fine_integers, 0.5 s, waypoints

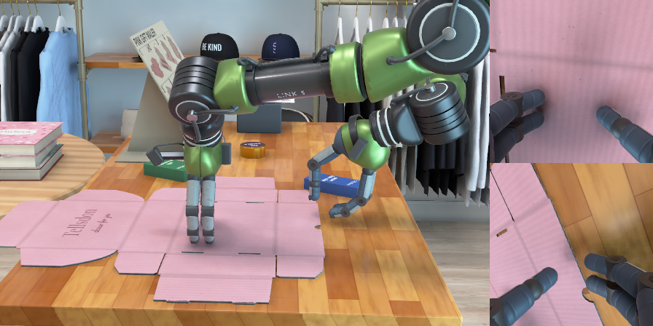R 288 -40 35, 46 -16 -87, -82 30 -49, 25, tips 0 -22 145, 12 21 146, -12 21 146. L 484 48 19, 0 1 -100, 0 -100 -1, 49, tips 0 33 145, 12 -33 146, -12 -33 146. Base. Camera 370 1125 422, 4 -96 -27, -100 -5 0
28813,-3970,3546,-16007,22826,-5875,2545,0,-2185,14529,1152,2070,14603,-1152,2070,14604,48355,4816,1888,-31363,1,-74,4870,0,3259,14466,1151,-3324,14604,-1151,-3320,14594,0,0,0

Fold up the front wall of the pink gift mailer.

29224,-3981,3492,-16028,22856,-5850,2570,0,-2213,14473,1152,2134,14581,-1151,2134,14581,48144,4966,729,-31311,-17,6,5338,0,3763,14668,1151,-3330,14691,-1151,-3330,14691,0,-37,-1
